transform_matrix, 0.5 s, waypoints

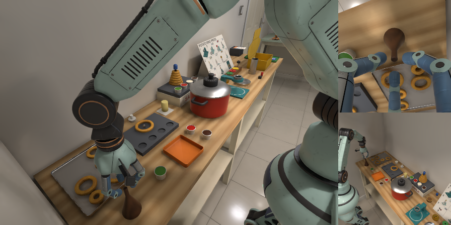R 397 365 136, 0 0 -100, 74 67 0, 28, tips 0 -22 147, 19 11 146, -19 11 146. Base. Camera 114 500 545, 53 -64 -55, -79 -61 -5
matrix: -0.670 0.742 0.001 0.397 0.742 0.670 0.005 0.365 0.003 0.004 -1.000 0.136; gripper: 0.028; thumb: 0.000 -0.022 0.147; index: 0.019 0.011 0.146; middle: -0.019 0.011 0.146
base: 0.000 0.000 0.000

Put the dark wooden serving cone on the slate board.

matrix: -0.670 0.742 0.000 0.399 0.742 0.670 0.005 0.365 0.004 0.003 -1.000 0.094
